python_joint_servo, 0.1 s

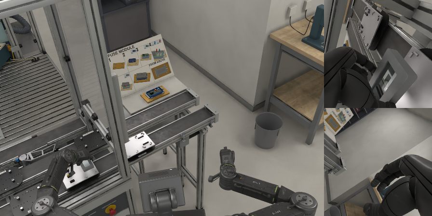R joints 60 75 -73 135 1 -71 73, 523 -296 190, 57 -28 -78, 81 4 58, 26, tips 13 20 104, 20 58 105, 5 59 105, -8 34 55, -18 33 50. L joints 70 58 -72 66 103 -47 -73, 644 398 95, 37 21 -91, -49 87 0, 32, tips 13 -9 104, 13 -72 106, 6 -36 55, -9 -34 50, -18 -33 45. Torso joints 859. Base. Camera -473 -14 1420, 75 0 -67, -5 -100 -6
right.servo_j([1.043, 1.303, -1.272, 2.354, 0.021, -1.244, 1.280])
right.gripper.move(0.026)
right.move_thumb(0.013, 0.020, 0.104)
right.move_index(0.020, 0.058, 0.105)
right.move_middle(0.005, 0.059, 0.105)
right.move_ring(-0.008, 0.034, 0.055)
right.move_little(-0.018, 0.033, 0.050)
left.servo_j([1.214, 1.013, -1.263, 1.152, 1.804, -0.822, -1.266])
left.gripper.move(0.032)
left.move_thumb(0.013, -0.009, 0.104)
left.move_index(0.013, -0.072, 0.106)
left.move_middle(0.006, -0.036, 0.055)
left.move_ring(-0.009, -0.034, 0.050)
left.move_little(-0.018, -0.033, 0.045)
torso.move(0.859)
base.move(0.000, 0.000, 0.000)

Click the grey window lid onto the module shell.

right.servo_j([1.043, 1.302, -1.272, 2.353, 0.021, -1.244, 1.280])
right.move_ring(-0.009, 0.034, 0.055)
right.move_little(-0.018, 0.033, 0.049)
left.servo_j([1.225, 1.015, -1.260, 1.152, 1.801, -0.836, -1.259])
left.gripper.move(0.018)
left.move_thumb(0.014, -0.028, 0.101)
left.move_index(0.014, -0.053, 0.103)
left.move_middle(0.006, -0.036, 0.054)
left.move_ring(-0.009, -0.034, 0.049)
left.move_little(-0.018, -0.034, 0.044)
